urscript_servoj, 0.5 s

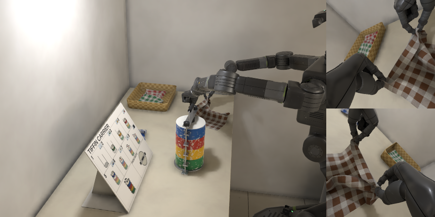R joints 81 28 -89 64 88 -37 -7, 657 -102 94, 10 9 -99, 75 64 14, 0, tips 16 41 123, 19 55 124, 7 45 62, -10 43 56, -22 41 51. L joints 97 20 -121 66 86 -24 29, 660 74 94, 9 -6 -99, -87 48 -11, 0, tips 10 -41 124, 18 -48 125, 6 -45 63, -10 -43 56, -22 -42 51. Torso joints 299. Base. Camera -273 1585 954, 54 -72 -44, -80 -60 0
servoj([1.4105, 0.4893, -1.5581, 1.1171, 1.5388, -0.6439, -0.1202]) # right
rq_move(255) # right
set_thumb([0.016, 0.041, 0.123]) # right
set_index([0.019, 0.055, 0.124]) # right
set_middle([0.007, 0.045, 0.062]) # right
set_ring([-0.010, 0.043, 0.056]) # right
set_little([-0.022, 0.041, 0.051]) # right
servoj([1.6971, 0.3453, -2.1129, 1.1601, 1.5002, -0.4262, 0.5095]) # left
rq_move(255) # left
set_thumb([0.010, -0.041, 0.124]) # left
set_index([0.018, -0.048, 0.125]) # left
set_middle([0.006, -0.045, 0.063]) # left
set_ring([-0.010, -0.043, 0.056]) # left
set_little([-0.022, -0.042, 0.051]) # left
set_torso([0.299])
set_base([0.000, 0.000, 0.0000])

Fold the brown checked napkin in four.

servoj([1.3456, 0.3930, -1.5357, 0.9217, 1.5270, -0.5581, -0.1431]) # right
set_thumb([0.017, 0.056, 0.116]) # right
set_index([0.020, 0.039, 0.117]) # right
servoj([1.5453, 0.2603, -1.9959, 0.8871, 1.6597, -0.4309, 0.2056]) # left
set_thumb([0.017, -0.062, 0.114]) # left
set_index([0.021, -0.027, 0.114]) # left
set_ring([-0.011, -0.043, 0.056]) # left
set_little([-0.021, -0.041, 0.052]) # left
set_base([0.000, 0.000, 0.0004])
